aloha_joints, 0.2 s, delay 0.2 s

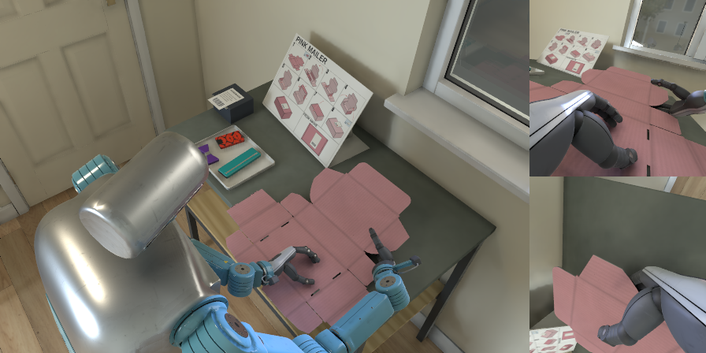R joints 39 12 -9 65 68 -57 89, 656 -125 68, 38 92 11, 41 -6 -91, 51, tips 15 14 124, 21 81 125, 4 80 125. L joints 25 6 -70 95 -49 -68 138, 465 -80 21, 60 -61 -52, -77 -62 -15, 50, tips 15 -15 124, 21 -79 125, 5 -80 126. Torso joints 284. Base. Camera -59 -551 1173, 41 54 -74, 79 -61 0
[0.433, 0.099, -1.228, 1.666, -0.857, -1.187, 2.415, 0.52, 0.015, -0.015, 0.124, 0.021, -0.079, 0.125, 0.005, -0.080, 0.126, 0.683, 0.207, -0.153, 1.126, 1.188, -0.992, 1.549, 0.54, 0.015, 0.014, 0.124, 0.021, 0.081, 0.125, 0.004, 0.080, 0.125, 0.284, 0.000, 0.000, 0.000]

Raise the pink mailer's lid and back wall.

[0.427, 0.096, -1.229, 1.626, -0.864, -1.161, 2.442, 0.52, 0.014, -0.014, 0.124, 0.021, -0.079, 0.125, 0.004, -0.079, 0.125, 0.688, 0.206, -0.153, 1.119, 1.191, -0.992, 1.545, 0.51, 0.015, 0.013, 0.125, 0.021, 0.078, 0.126, 0.004, 0.079, 0.125, 0.284, 0.000, 0.000, 0.000]
